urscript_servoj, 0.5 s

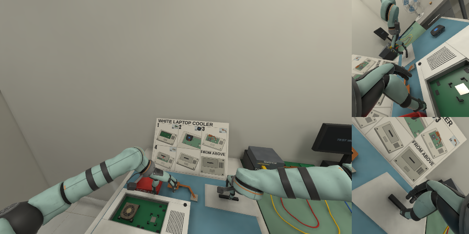R joints 100 60 -105 108 -148 67 -102, 560 -184 49, 1 0 -100, 99 -14 1, 24, tips 13 21 104, 18 58 105, 3 57 105. L joints 64 48 -47 92 112 -75 -11, 532 91 74, 3 -5 -100, -20 98 -5, 65, tips 13 -1 105, 18 -78 105, 4 -78 105. Torso joints 227. Base. Camera 169 8 540, 93 8 -36, 8 -100 -1
servoj([1.7463, 1.0477, -1.8319, 1.8824, -2.5844, 1.1692, -1.7780]) # right
rq_move(180) # right
set_thumb([0.013, 0.021, 0.104]) # right
set_index([0.018, 0.058, 0.105]) # right
set_middle([0.003, 0.057, 0.105]) # right
servoj([1.1243, 0.8420, -0.8233, 1.6129, 1.9542, -1.3090, -0.1834]) # left
rq_move(50) # left
set_thumb([0.013, -0.001, 0.105]) # left
set_index([0.018, -0.078, 0.105]) # left
set_middle([0.004, -0.078, 0.105]) # left
set_torso([0.227])
set_base([0.000, 0.000, 0.0000])

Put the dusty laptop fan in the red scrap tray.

servoj([1.7460, 1.0467, -1.8321, 1.8804, -2.5838, 1.1688, -1.7787]) # right
rq_move(181) # right
set_middle([0.003, 0.058, 0.105]) # right
servoj([0.9886, 1.0813, -0.7295, 1.6938, 2.3139, -1.5429, -0.5235]) # left
rq_move(51) # left
set_middle([0.004, -0.079, 0.105]) # left
set_base([0.000, 0.000, -0.0001])
